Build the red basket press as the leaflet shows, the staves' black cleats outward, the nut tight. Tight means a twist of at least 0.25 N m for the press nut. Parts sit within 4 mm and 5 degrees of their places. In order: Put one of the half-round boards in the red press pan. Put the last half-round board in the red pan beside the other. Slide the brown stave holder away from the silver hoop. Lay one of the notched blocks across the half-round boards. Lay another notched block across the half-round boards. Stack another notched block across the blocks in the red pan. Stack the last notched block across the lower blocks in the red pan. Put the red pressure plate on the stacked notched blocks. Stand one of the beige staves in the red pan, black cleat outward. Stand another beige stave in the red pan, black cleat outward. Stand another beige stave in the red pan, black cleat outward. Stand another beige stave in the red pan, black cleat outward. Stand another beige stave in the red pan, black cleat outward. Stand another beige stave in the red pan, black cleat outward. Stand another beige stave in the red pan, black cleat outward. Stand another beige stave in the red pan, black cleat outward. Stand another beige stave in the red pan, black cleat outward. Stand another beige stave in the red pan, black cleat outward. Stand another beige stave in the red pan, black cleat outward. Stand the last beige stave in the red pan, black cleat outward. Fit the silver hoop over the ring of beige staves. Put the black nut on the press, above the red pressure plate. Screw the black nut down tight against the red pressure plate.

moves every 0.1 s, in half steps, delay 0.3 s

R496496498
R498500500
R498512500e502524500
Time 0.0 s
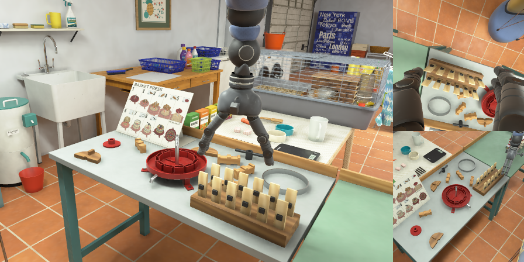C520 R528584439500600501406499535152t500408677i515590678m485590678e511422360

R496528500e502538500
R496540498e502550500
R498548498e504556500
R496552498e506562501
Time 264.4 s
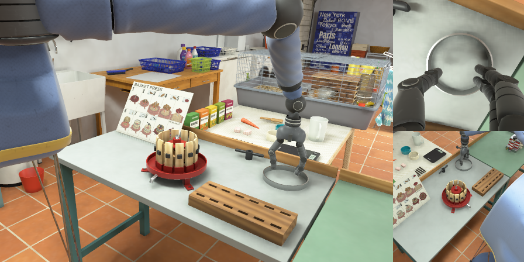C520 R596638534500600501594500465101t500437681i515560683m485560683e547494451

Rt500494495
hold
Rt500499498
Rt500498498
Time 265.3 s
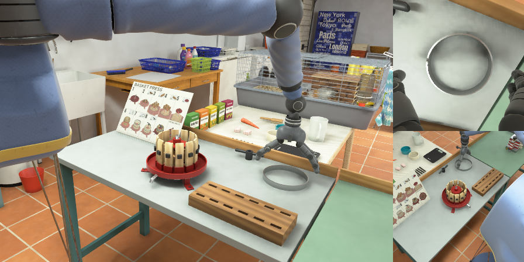C520 R596639534500600501594500465152t500382658i515617661m485617661e547494451

R498528500t500501501i500498501m500498501
R496530500t500506504i500494504m500494504
R496524500t500509506i500491505m500491505
R498514500t500511506i500490505m500490505
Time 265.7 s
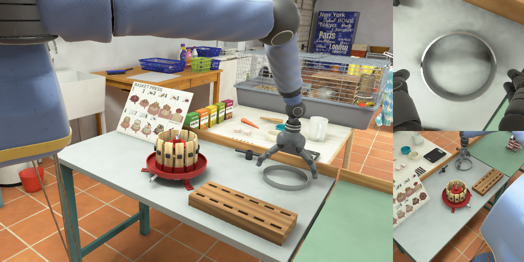C520 R597645534500600501594500465152t500388662i515611664m485611664e546499453

R496506500t500495497i500505497m500505497
Rt500490494
Rt500489494i500510495m500510495
Rt500496498i500504498m500504498
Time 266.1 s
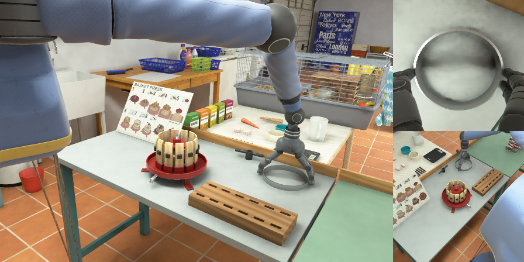C520 R597650534500600501594500465152t500397668i515602669m485601669e545503454

Rt500507506i500492506m500493506
Rt500513510i500487509m500487509
Rt500514509i500487509m500487509
Rt500514509i500488508m500487508
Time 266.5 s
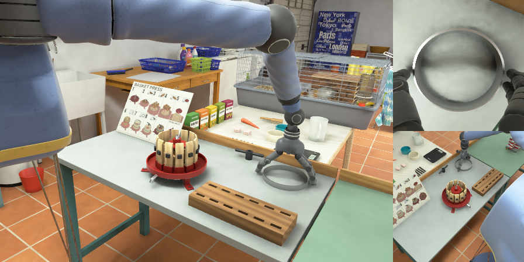C520 R597651534500600501594500465152t500387662i515611664m485611665e545504454

Rt500507503i500497501m500496501
Rt500519508i500487505m500486505
Rt500533511i500476508m500475508
Rt500537512i500472510m500472510
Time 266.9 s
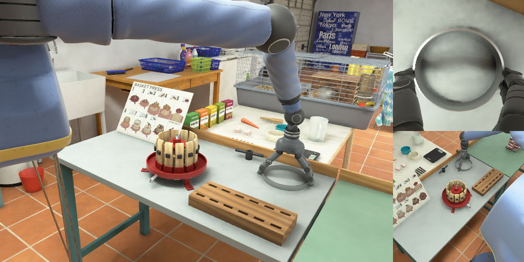C520 R597651534500600501594500465152t500397670i515602671m485602672e546503454

R498496500
R498492500
R492480501m500472510
R482462502
R462444502
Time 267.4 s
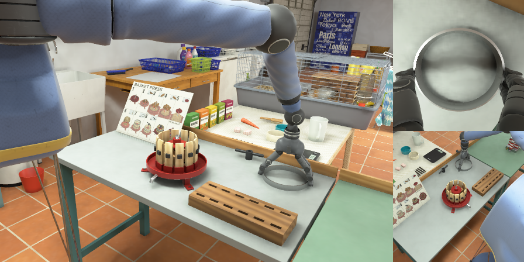C520 R597651534500600501594501465152t500400671i515601671m485600671e546504454

R437430501
R415426503
R398426509
R393430506
